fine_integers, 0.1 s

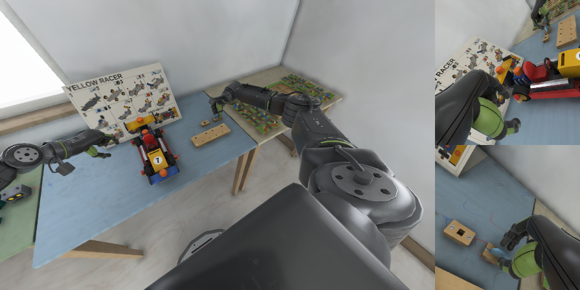R 648 -389 43, 1 0 -100, 100 1 1, 18, tips 15 31 125, 23 63 125, 6 63 125, -10 40 66, -22 39 59. L 600 129 128, 22 -26 -94, -52 79 -34, 24, tips 15 -20 124, 15 -74 125, 6 -44 74, -10 -40 66, -22 -39 60. Base. Camera 88 -41 587, 53 -33 -78, -53 -85 0
64769,-38890,4314,22037,22285,151,1777,1468,3050,12464,2328,6306,12517,604,6348,12489,-972,4007,6573,-2162,3907,5942,60049,12885,12840,-8604,28424,-4753,2440,1533,-1961,12412,1539,-7429,12534,644,-4373,7415,-1002,-4016,6580,-2151,-3890,5968,0,0,0

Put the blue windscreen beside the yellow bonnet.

64795,-38896,3661,22042,22261,152,1795,1469,3024,12469,2328,6328,12523,602,6368,12497,-974,4009,6593,-2147,3910,5971,60039,12880,12853,-8601,28423,-4761,2402,1539,-1944,12412,1539,-7425,12532,644,-4378,7430,-1006,-4024,6595,-2091,-3863,5974,-6,3,-3
